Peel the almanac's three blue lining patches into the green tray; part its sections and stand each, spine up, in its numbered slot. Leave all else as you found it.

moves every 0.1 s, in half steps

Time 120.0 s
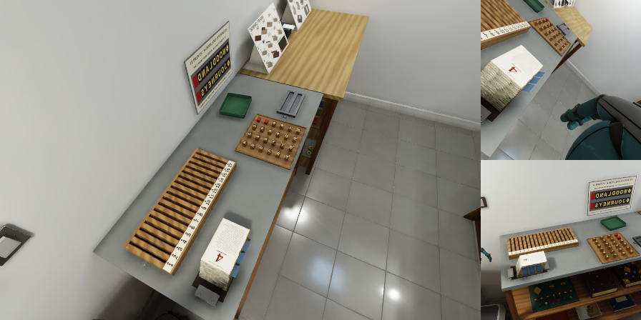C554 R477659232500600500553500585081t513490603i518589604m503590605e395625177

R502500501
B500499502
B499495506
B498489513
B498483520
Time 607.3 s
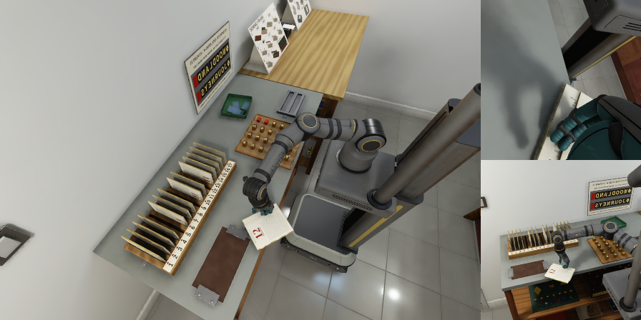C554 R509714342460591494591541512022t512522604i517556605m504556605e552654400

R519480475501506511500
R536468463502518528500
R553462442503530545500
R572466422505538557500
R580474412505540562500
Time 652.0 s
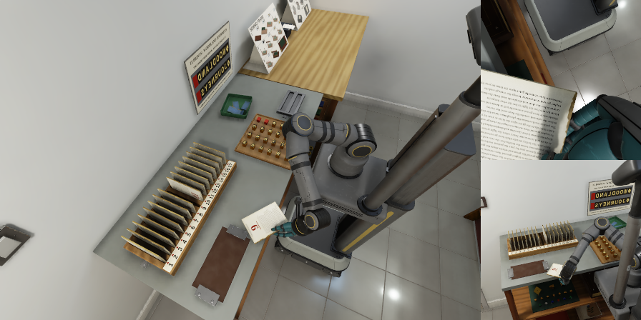C554 R525720325412547511547588494005t513529605i518546606m503547605e543645391

R499488503496502500500m500495500
R496472502488508499500t500504499i500498500m500500499
R491450504478520499500t500509498i500495499m500499499
R482432509466530498500t501514496i500492497m500498498
R475424512457538498500t501514495i499491496m500496498
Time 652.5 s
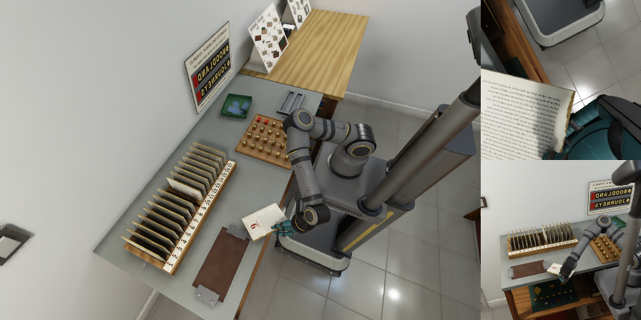C554 R523714325414548513546587482002t513531604i518546605m503545605e544643395

R469424514453542498500t501512496i499491496m500495498e514488571
R466428516453544498500
R464434517453544498500
R462436518451544499500m501497499
R461440521451544499500
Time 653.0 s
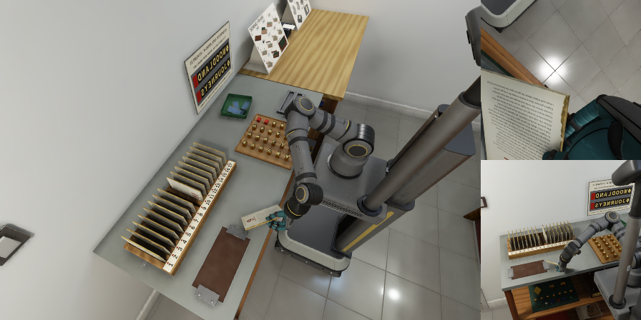C554 R517700328420556521536574443000t513531604i517545605m503544604e547641408

R459442521451544499500
R459444521451544499500
R458446520451544499500
R458448520451544499500e514518549
R460452519455540499500
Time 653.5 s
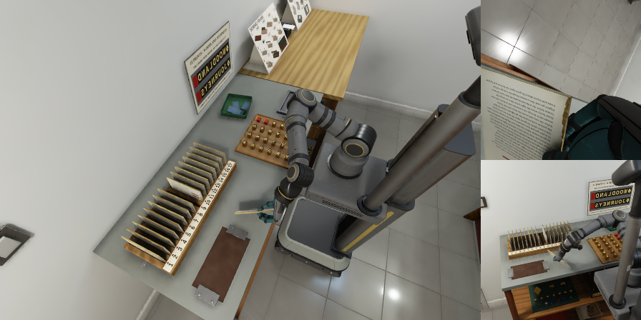C554 R509690332427565524514548414000t513531604i517545605m504544604e551642419

R465458519460534499500
R472468515469528499500
R481476511478520499500
R488484508487514500500
hold
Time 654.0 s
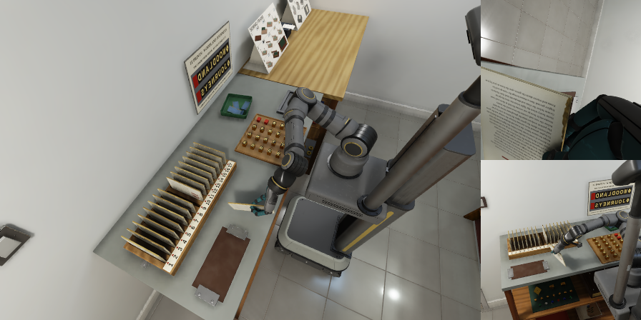C554 R504684334433570523497529404000t513531604i517545605m504544604e552645424

hold
R499498503498500501500
hold
hold
B500501500
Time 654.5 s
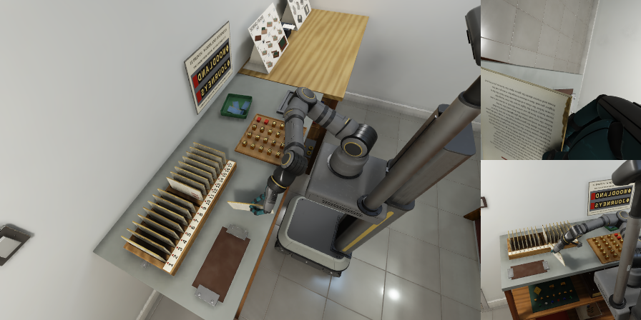C554 R503683335433570523496527404000t513531604i517545605m504544605e552645425

B500507500
B500519500
B500533500
B500545500
B499555500
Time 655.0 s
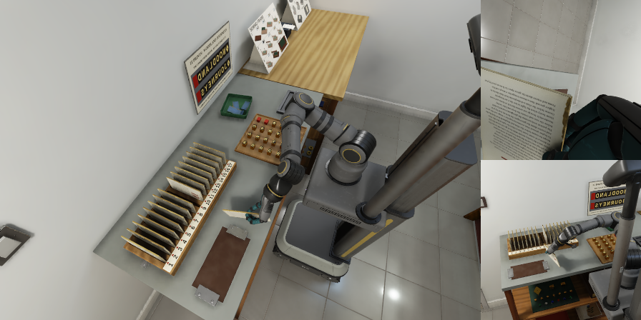C554 R499683324433570523496527404000t513531604i517545605m504544605e547645414

B499562501
B499567501
B500567500
Rt501513495m500498499 B500564500
B500558500
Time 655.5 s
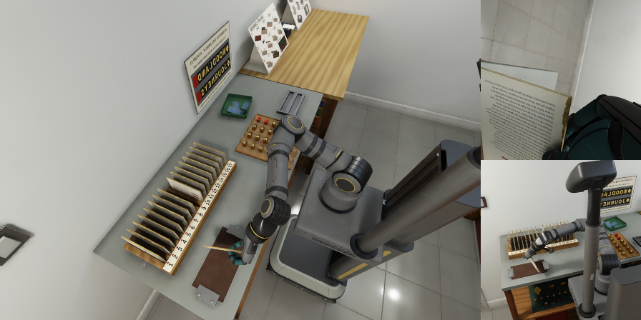C554 R485683294433570523496527404000t513531604i517545605m504544605e534645384

B500549500
B500538500
B500524500
B500511500
hold
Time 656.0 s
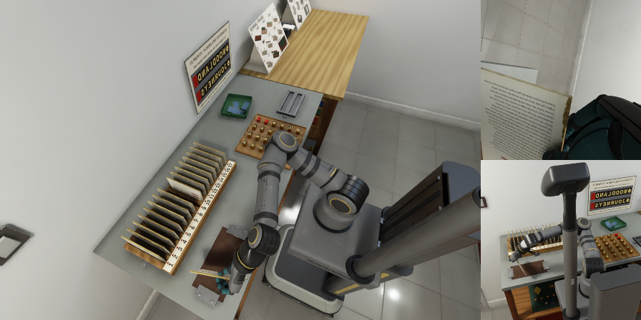C554 R477683278433570523496527404000t513532604i517545605m504544605e527645369

hold
hold
hold
hold
hold
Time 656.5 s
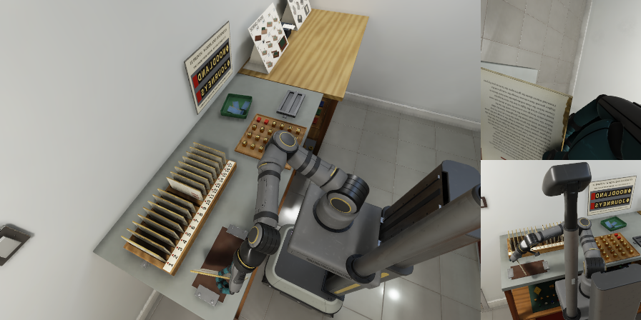C554 R478683279433570523496527404000t513532604i517545605m504544605e527645369

R495498522494506501500
R489498547487512500500
R485498586478520499500
R488496616472524498500
R499494635471526498500
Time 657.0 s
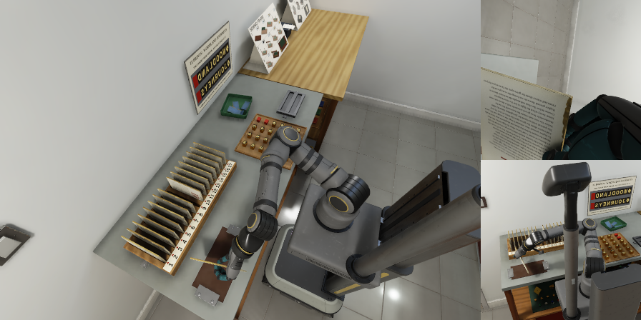C554 R476683289435573522488518402000t513532604i517545605m504544605e532648379

R515490641471526498500e607558606
R528486639475524498500
R536482638478522499500
R529476637482518500500
R515472635484514499500
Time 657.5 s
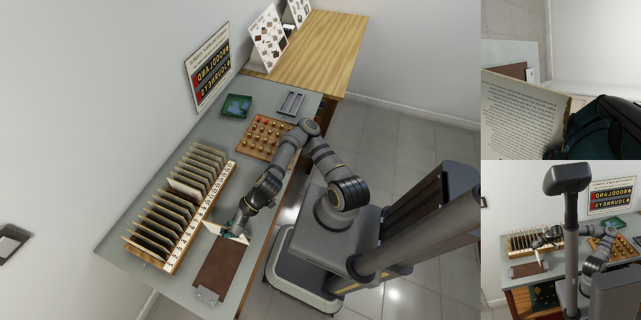C554 R480681316438577518472501404000t513532604i517545605m504544605e556659398

R477474626488510499500e573544523
R440480612493508499500e526536508
R405488593
R386496578
R375502568
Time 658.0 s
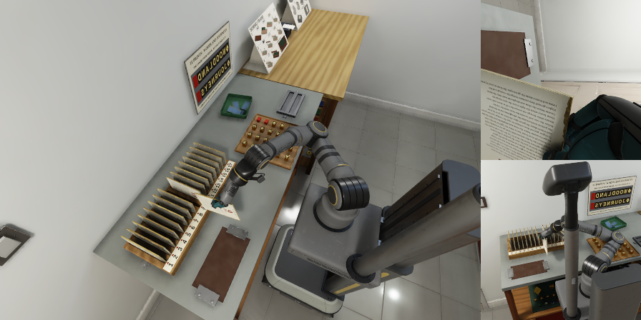C554 R469677338440578517468495406000t513532604i517545605m504545605e562666400

R372506562500500500500
R370508561e419508469
R373508559
R385508552
R405508542
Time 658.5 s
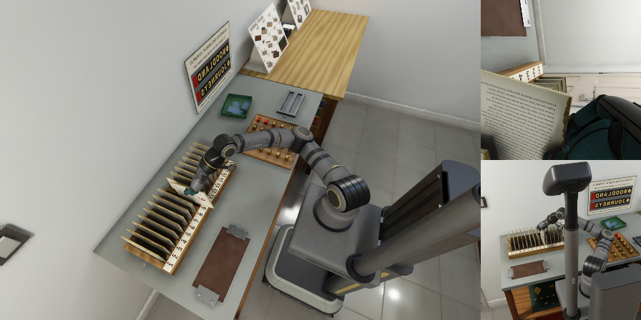C554 R444679350440578516468495405000t513532604i517545605m504545605e547667394

R429506531
R451504523
R471500514
hold
hold
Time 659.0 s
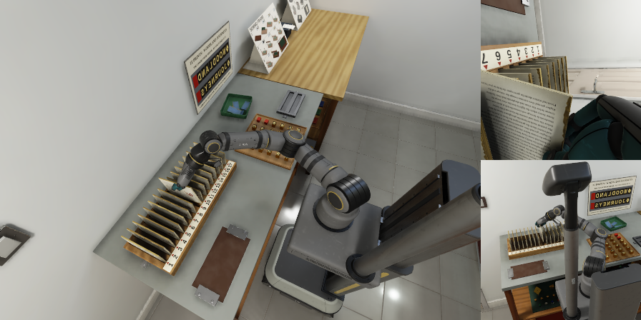C554 R434680355440578517468496405000t513532604i517545605m504545605e541666390

hold
hold
R498510501504500509500
R495520503508500516500
R491530504508498516500
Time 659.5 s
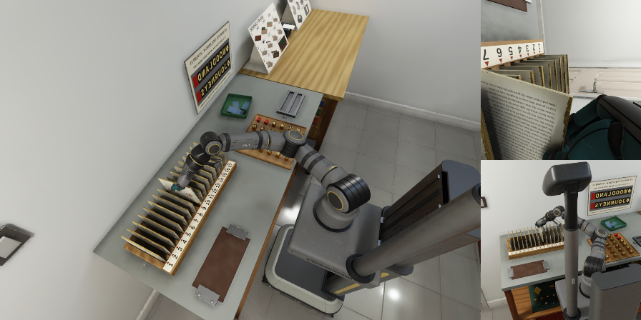C554 R433681355437576518468496405000t513532604i517545605m504545605e541667390

R490534507506498513500
R490534507504500509500
R492532506505500511500
R500530500506500513500
R507532497507500514500
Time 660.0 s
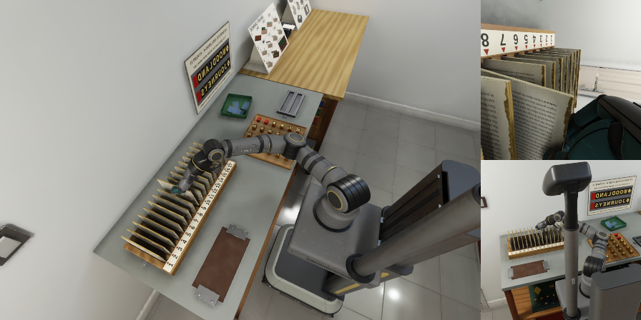C554 R431687356431569521468497405000t513532604i517545605m504545605e543672391

R516540492508500516500e528536513
R521544492508500516500
R519534493
R511518495503500507500
hold
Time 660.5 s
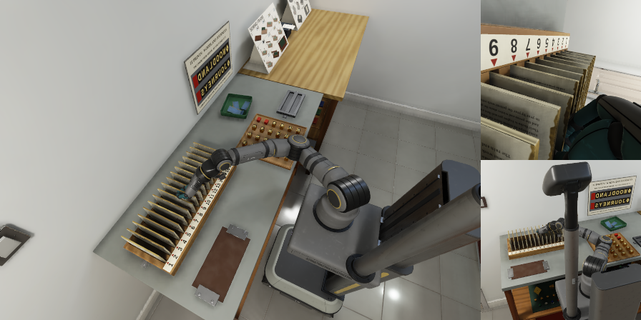C554 R434694355425562524469499405000t513532604i517545605m504545605e548678394

hold
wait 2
R503498501t500507498i500496499m500499500
Rt501500500i500499500m500499500
Rt500499500i500501500m500501500
R504494498t500499500i500502500m500502500
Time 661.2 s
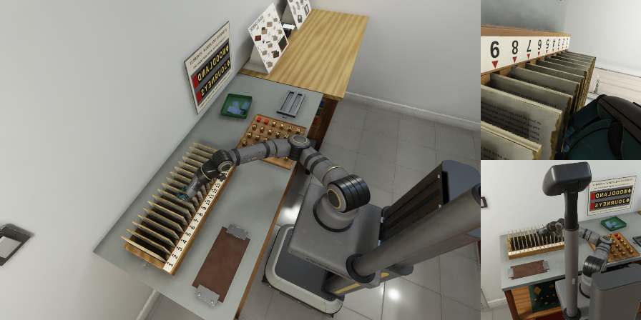C554 R434694355425561524469499405003t513530605i517546605m504545605e549678394

R507486497t500498500i500503500m500503500
R511474495t500498500i500503500m500503500
R517462494m500503500
R522454490i500502500m500503500
R536442483t500499500i500502500m500503500
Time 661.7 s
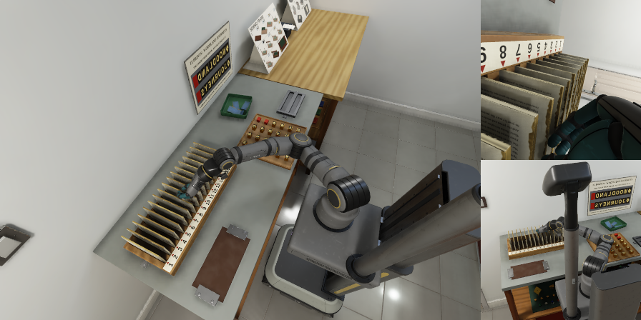C554 R437689354425561524468499405009t513528605i517549605m504549605e550675395

R553432475
R568430470e535472519
R577434466i500501500e540476519
R573446468
R563456470
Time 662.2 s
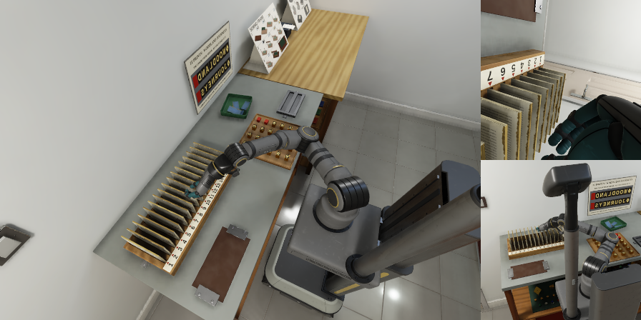C554 R449676348425561524468499405011t513527605i517551605m504551605e556670398

R549470477
R534480484
R520490491
hold
hold
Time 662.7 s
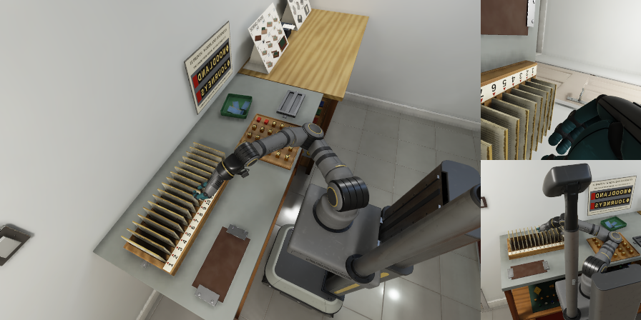C554 R456672344425561524468499405012t513527605i517551605m504551605e559667399

hold
R512496497t500497500i500503500m500503500
R526496490t500491500i500509500m500509500
R548492480t500486500i500514500m500514500
R562492471t500483500i500517500m500517500e531500510
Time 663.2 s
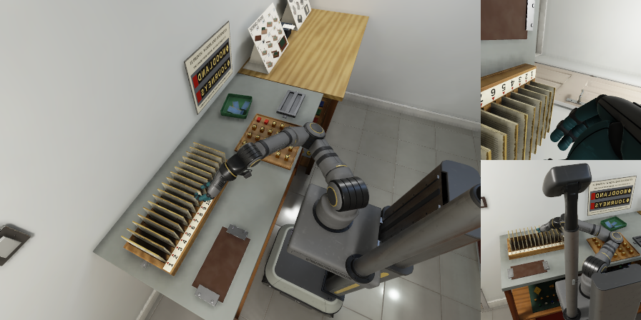C554 R459672343425561524468499405026t513520605i517559605m504559605e561667400

R572490466t500483500i500517500m500517500e536500510
R576490464e535500508
R579490465
R576490464
R567490469
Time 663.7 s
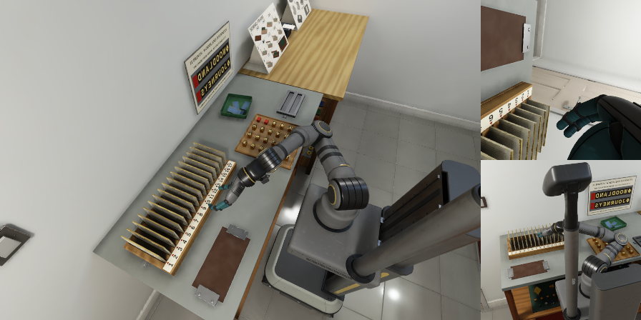C554 R474669336424561524468499405060t513504605i517576605m504576605e568666402

R556492474
R542494480
R530496488
R517498494
hold
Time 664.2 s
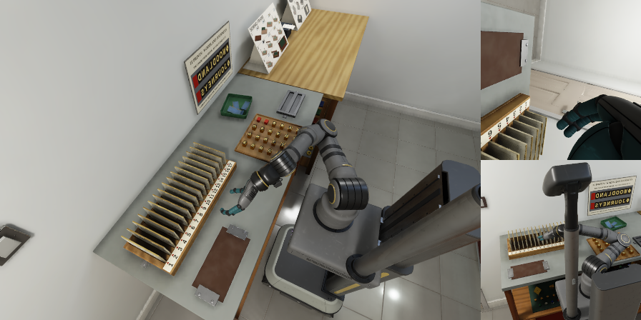C554 R483668332425561524468499405060t513503605i517576605m504576605e572665402

hold
hold
hold
hold
hold
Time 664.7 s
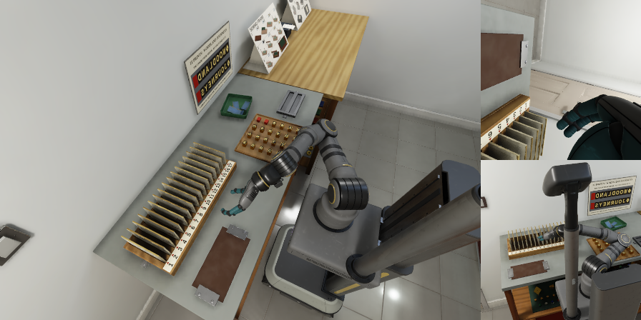C554 R483668332425561524469499405060t513503605i517576605m504576605e572665402

hold
hold
hold
hold
hold
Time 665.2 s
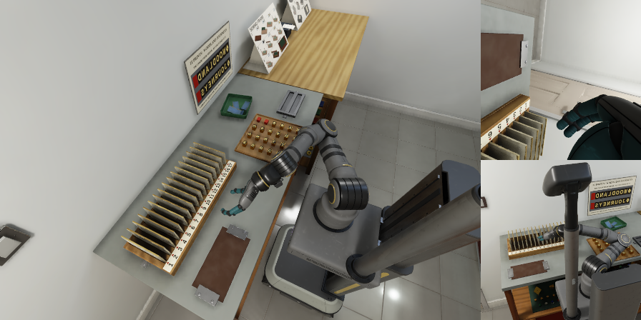C554 R483668332425561524469499405060t513503605i517576605m504576605e572665402

done
